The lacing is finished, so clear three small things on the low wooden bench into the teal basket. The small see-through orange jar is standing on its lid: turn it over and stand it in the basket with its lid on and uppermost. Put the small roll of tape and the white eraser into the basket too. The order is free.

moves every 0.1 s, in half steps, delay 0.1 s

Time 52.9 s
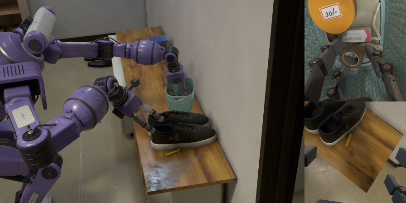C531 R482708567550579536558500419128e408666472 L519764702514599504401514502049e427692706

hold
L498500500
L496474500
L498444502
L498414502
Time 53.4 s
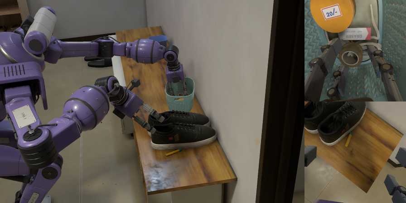C531 R482708567550579536558500419128e408666472 L519758702513599505401513502050e427689708

L498400502
L495398506502500498540
L486404521507502491540
L476414538510504481540e443460564
L468436553513506473540
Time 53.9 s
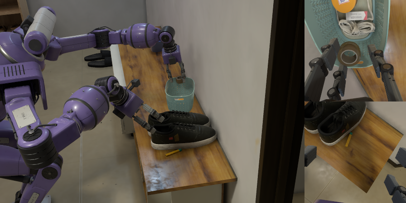C531 R482708567550579536558500419128e408666472 L515732707521597509402521505060e420678718

R500500500 L466456557515508472540
L466466557517506472540
L468468553515506474534
L473474539512506479500
L483482526508504485500
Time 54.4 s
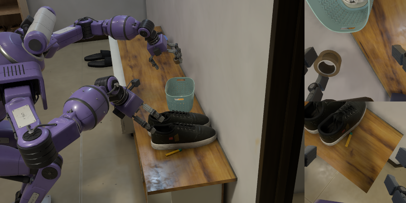C531 R482708567550579536558500419128e408666472 L507721720546586521411544515128e398671734

L492492513
L497498506
hold
L500502500502500500500
L500500500
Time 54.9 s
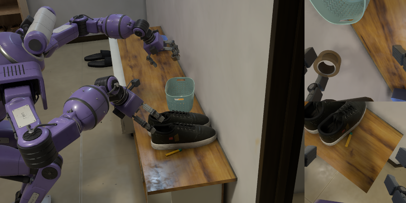C531 R482708567550579536558500419128e408666472 L505720722549584522413546517128e395670735

hold
hold
hold
R497500510510500503460 L492496481490502503460
R492498519521502506460 L484492460479504506460
R489498527529502509460 L478486443471504507460
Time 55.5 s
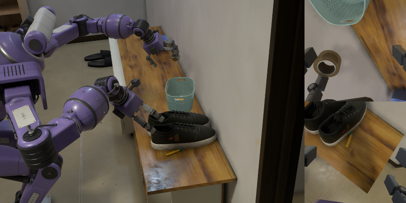C531 R481708569548577542558508419126e407670472 L504720718547587515412545515128e395669735

R488496533533502510460 L475484433467506508500
R490496535535502510460 L474484429465506510460
R488496533535502510464 L474482429463506510460e494490503
R488496533535502508500 L474482429463508510460
R488496533535502508500 L474482429463508510465
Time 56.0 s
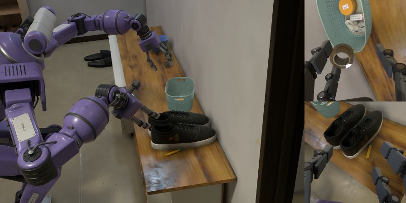C531 R478707577543566562554536424067e403687472 L497716701541590487409542506065e392667736

R488494533537502510500 L474482429463506510500
R488494533537502510500 L472482428463506510500
R488496533535502510500 L472482428463508510500
R490496533535502510500 L472482430463508510500
R490496531535502510500 L474484431465506510500
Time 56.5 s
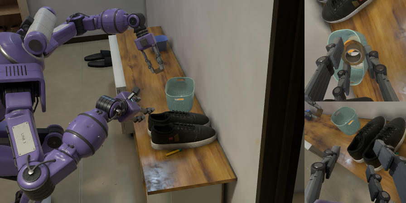C531 R475705586540545580548564440058e398704476 L490710682531584455406535499035e391669737

R489494531535502510500 L474482429465506510500e498512500
R489494531535502510500 L474480429463506508500
R489496531535502510500 L472482428463508510500
R489496529537502510500 L472484428463508510500
R491496529537502510500 L474482431463506508500
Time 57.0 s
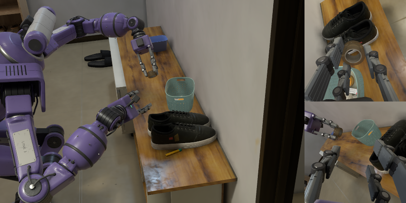C531 R472704595538520590540585465058e391721484 L483705662521566428403525494035e391675736

R490494531535502510500 L473480433465506508500
R490494531535502510500 L474480431465508510500e505536492
R492494531535502510500 L472482430463508510500e505540491
R494492532535502510500 L473482433463506510500
R498492534535502510500 L475482435467506508500
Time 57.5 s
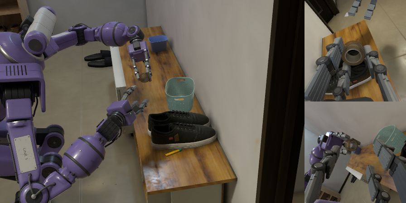C531 R470702603539492592530595495058e384738499 L475700643512539409401514494035e392686734

R502492532533502510500 L477482439469506509500
R503492528525502507500 L481486454475504507500
R504492523518502504500 L487492468481502504500
R503496512510502503500 L494496485
hold
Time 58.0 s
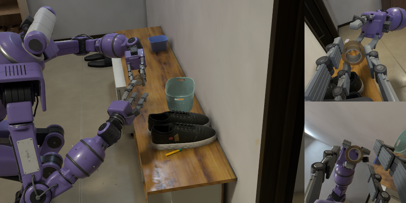C531 R470700611542473587524595518058e380748513 L470696630506518402400507495035e393696731

hold
L500500500
R500500502
R504496519
R508492537502500500500
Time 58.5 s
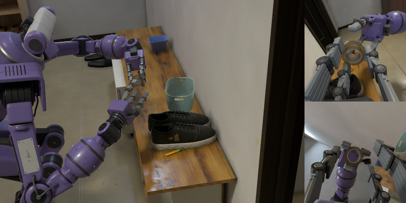C531 R471699614542473586524595518058e381748514 L470696630506517402400507495035e393696731

R508492537
R505494529500500500476
R502496516
R501498506
hold
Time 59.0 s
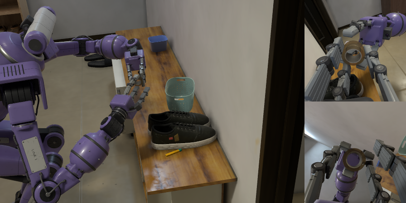C531 R472698619543472586524595519055e387748516 L470696630506517402400507495035e393696731

hold
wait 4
R500500500500500500490 L500500500500500500535
hold
hold
hold
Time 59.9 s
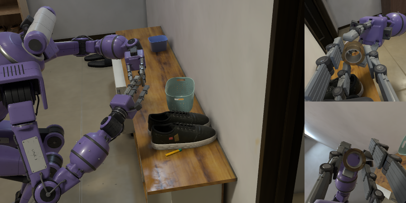C531 R472698619542472586524595519041e387748516 L470696630506517402400507495035e393696731

hold
hold
hold
hold
hold
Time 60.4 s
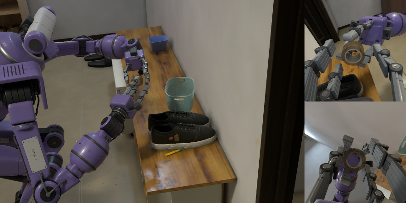C531 R472698619542472586524595519041e387748516 L470696630506517402400507495070e393696731

hold
L502488496
L505476494500500500467
L503482494
L500494498
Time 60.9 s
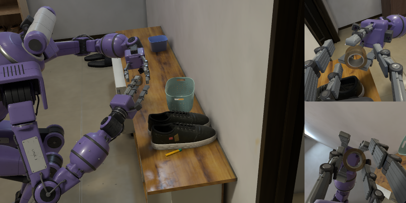C531 R472698619542472586524595519041e387748516 L471693629506518402400507495070e394695730

hold
hold
hold
hold
hold
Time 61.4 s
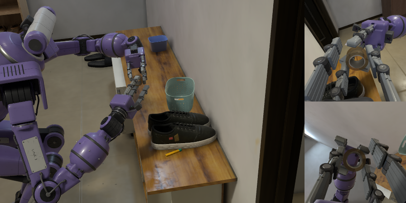C531 R472698619542473586524595519041e387748516 L471693629507517402400507495041e394695730

R502500500500500500500
L500500500500502500494
hold
L498500500
hold
hold
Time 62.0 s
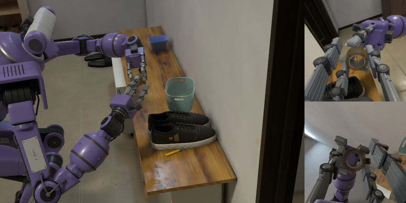C531 R472698619542472586524595519041e387748516 L471693629506517402400507495041e394695730

hold
hold
R502500500500500500515
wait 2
R500500500
hold
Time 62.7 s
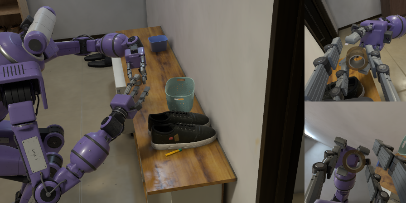C531 R472698619542472586524595519056e387748516 L471693629506517402400507496041e394696730

hold
R498504484498500500500 L502500518
R493510457496500500500 L505498549504500500500
R492512443486498496540 L514508570514500500500e489484511
R498512449475498493540 L530528576526502499500e510476503
R505510458469498490540e523444422 L544546571534502500500e528468497
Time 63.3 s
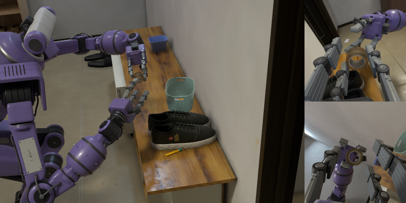C531 R471700610541479589525596512056e383744506 L473694641506524403400508496041e393692732

R506506466467498490540e530440427 L549550566538502500500e537466492
R505506470465498490540e531440435 L550550560538502500500e542470489
R507506471465498490540e530438443 L550550560538502500500
R507506473465498490540 L552552558538502500500
R507504473467498490540 L552552558538502500500
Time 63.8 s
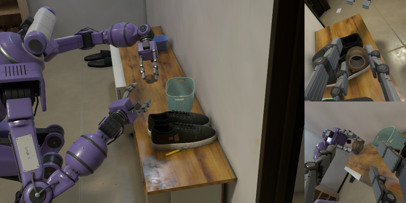C531 R473702601539504592534592481092e392727489 L486708658503555417400507501041e404685728

R507506475467498490527 L552554560540500500500
R507506475465498490500 L552554560540500500500
R507504473465498490500 L553554562538502498500
R509504471467498490500 L555556563538502498500
R509506471467498490500 L555556563540502500500
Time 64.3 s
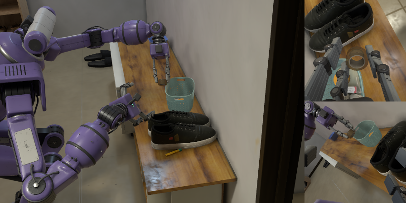C531 R475703594539530587543578454128e398710479 L500723675501580440400506505041e417682720

R509506471465498490500 L555556565540502500500
R507504471465496490500 L555558563540502498500
R508504469467498490500 L553560562540502498500
R510506467467498492500 L550564556540502498500
R510506465465498492500 L543570549540502498500
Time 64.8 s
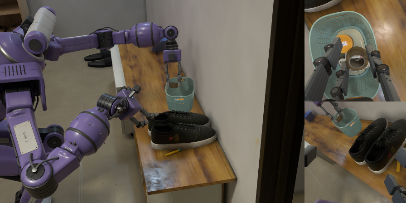C531 R477705585541553574550555433128e403693474 L514739692499596472400502509041e432680705

R510506465465498490500 L532574536536502498500
R510506465467498490500 L518576520532502498500e516516468
R510506463467498490500 L507566507524502499500
R510506461465498490500 L502550500512502499500
R510504461465498490500 L500530500504500498500
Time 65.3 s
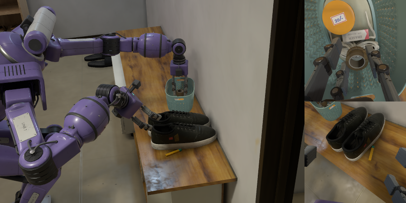C531 R480707575546570555556526421128e406677472 L520757699499600498401499511041e437684695

R508504465469498492500 L500514500502500498500
R507504471473498493500
R507504477479498494500
R504500486488500497500 L500500500
R501500494
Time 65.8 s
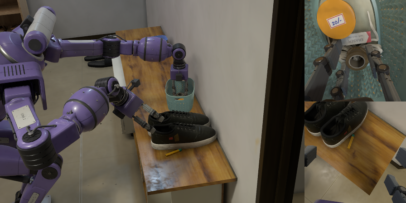C531 R482708567550578537558501419128e408666472 L520760699500600500401500511041e437685695

R500500498498500500500
hold
hold
L500500498500500500512
hold
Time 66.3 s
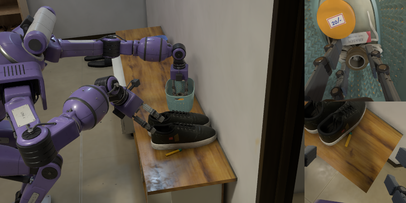C531 R482708567550579536558500419128e408665472 L520760699500600500401500511041e437685695

L500500500
hold
hold
hold
L502484500502500496500
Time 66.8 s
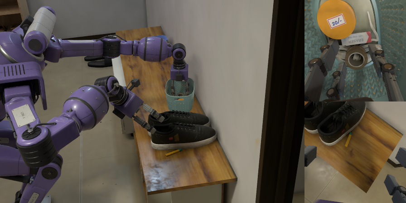C531 R482708567550579536558500419128e408665472 L520760699500600500401500511053e437685695

L502456500505500491500
L500426502506500485500
L498408504508500481500
L494404513511500477540
L487410527511500473540e441456574
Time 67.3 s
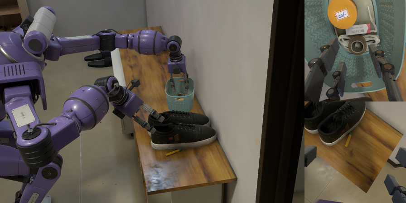C531 R482708567550579536558500419128e408665472 L520740700516598508402515511053e427678711

L475424544511500471540
L465438559511500471540
L460446566511500471540
L458450568511500473540
L463456560510500479539
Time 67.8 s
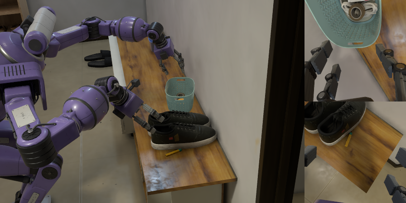C531 R482708567550579536558500419128e408666472 L511724714540590518409538514094e404668731

L471468547508500485500
L483480528505500491500
L492492513
L500500504500500500500
hold
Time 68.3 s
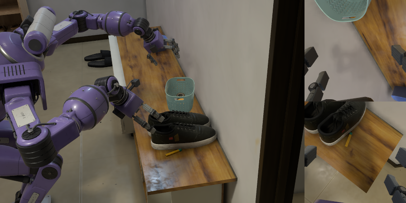C531 R482708567550579536558500419128e408665472 L506718722549584523413547517128e395663735

hold
hold
hold
hold
hold
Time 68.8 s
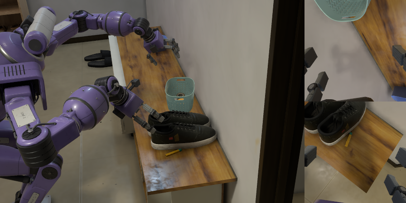C531 R482708567550579536558500419128e408665472 L506718722549584523413547517128e395664735

hold
hold
hold
hold
hold
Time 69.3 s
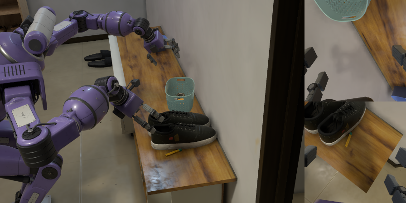C531 R482708567550579536558500419128e408665472 L506718722549584523413547516128e395664735

done
